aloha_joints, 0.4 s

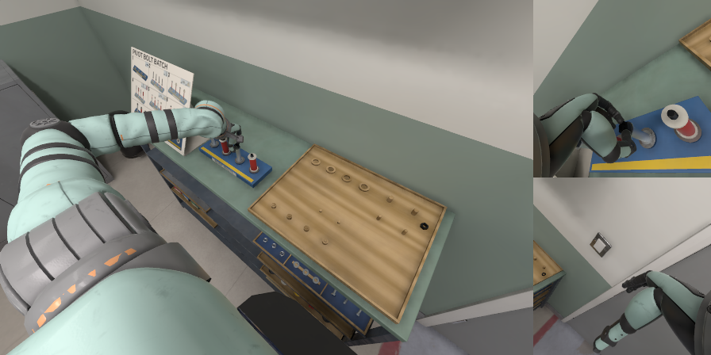R joints 103 99 -51 106 139 -116 74, 406 -350 507, 0 0 -100, 100 0 0, 81, tips 13 -10 103, 18 89 104, 3 90 105. L joints 2 84 -14 108 64 -64 79, 429 499 89, 0 0 -100, -89 -45 1, 6, tips 14 -25 90, 15 -51 91, 6 -36 59. Torso joints 281. Base. Head 40 47. Camera 97 52 584, 46 44 -77, 64 -76 -6
[0.043, 1.471, -0.238, 1.889, 1.113, -1.113, 1.377, 0.07, 0.014, -0.025, 0.090, 0.015, -0.051, 0.091, 0.006, -0.036, 0.059, 1.803, 1.730, -0.895, 1.844, 2.432, -2.033, 1.298, 1.00, 0.013, -0.010, 0.103, 0.018, 0.089, 0.104, 0.003, 0.090, 0.105, 0.281, 0.000, 0.000, 0.000, 0.701, 0.819]

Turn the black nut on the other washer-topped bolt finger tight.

[0.004, 1.508, -0.207, 1.684, 1.768, -0.766, 0.037, 0.00, 0.015, -0.032, 0.088, 0.016, -0.044, 0.088, 0.006, -0.036, 0.055, 1.807, 1.727, -0.895, 1.840, 2.434, -2.039, 1.301, 1.00, 0.013, -0.010, 0.103, 0.018, 0.089, 0.104, 0.003, 0.090, 0.105, 0.280, 0.000, 0.000, 0.000, 0.701, 0.819]
